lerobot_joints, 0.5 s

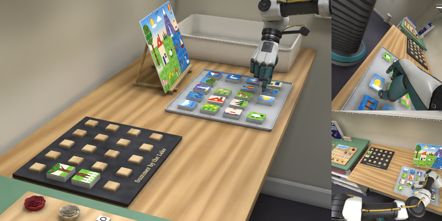R joints -3 71 57 112 -85 -106, 258 -615 68, 0 1 -100, 38 92 0, 35, tips 15 12 124, 15 82 125, 6 43 74, -10 40 66, -21 39 59. Torso joints 399. Base. Camera 584 959 686, 0 -91 -42, -100 -1 3
{"j1.pos": -2.8, "j2.pos": 70.6, "j3.pos": 56.7, "j4.pos": 111.8, "j5.pos": -85.2, "j6.pos": -105.6, "grip.pos": 37, "thumb_x.pos": 14.6, "thumb_y.pos": 12.2, "thumb_z.pos": 124.4, "index_x.pos": 15.2, "index_y.pos": 81.5, "index_z.pos": 125.3, "middle_x.pos": 6.2, "middle_y.pos": 43.4, "middle_z.pos": 74.3, "ring_x.pos": -9.9, "ring_y.pos": 40.2, "ring_z.pos": 66.1, "little_x.pos": -21.2, "little_y.pos": 39.5, "little_z.pos": 58.9, "t1.pos": 399.4, "forward.pos": 0.0, "left.pos": 0.0, "turn_left.pos": 0.0}

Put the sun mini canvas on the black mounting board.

{"j1.pos": -2.5, "j2.pos": 70.5, "j3.pos": 56.2, "j4.pos": 111.6, "j5.pos": -85.5, "j6.pos": -106.0, "grip.pos": 38, "thumb_x.pos": 14.7, "thumb_y.pos": 12.7, "thumb_z.pos": 124.4, "index_x.pos": 15.2, "index_y.pos": 81.7, "index_z.pos": 125.3, "middle_x.pos": 6.3, "middle_y.pos": 43.4, "middle_z.pos": 74.4, "ring_x.pos": -9.9, "ring_y.pos": 40.2, "ring_z.pos": 65.7, "little_x.pos": -21.8, "little_y.pos": 39.6, "little_z.pos": 58.5, "t1.pos": 399.5, "forward.pos": 0.7, "left.pos": 0.5, "turn_left.pos": 0.1}
